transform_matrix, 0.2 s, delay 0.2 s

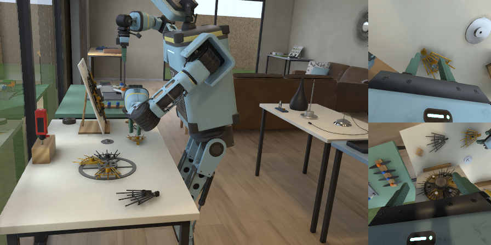R 322 -392 402, 0 0 -100, 0 100 0, 110. L 281 -52 67, 0 0 -100, 61 -79 0, 45. Base. Camera 417 1639 598, -22 -94 -27, -98 21 5
right matrix: -1.000 0.001 0.002 0.322 0.001 1.000 0.004 -0.392 -0.002 0.004 -1.000 0.402; gripper: 0.110
left matrix: 0.793 0.609 -0.003 0.281 0.609 -0.793 0.001 -0.052 -0.002 -0.003 -1.000 0.067; gripper: 0.045
base: 0.000 0.000 0.000

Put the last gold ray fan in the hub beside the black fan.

right matrix: -1.000 0.001 0.003 0.322 0.001 1.000 0.005 -0.392 -0.003 0.005 -1.000 0.403
left matrix: 0.775 0.632 0.000 0.264 0.632 -0.775 -0.005 -0.095 -0.003 0.004 -1.000 0.064
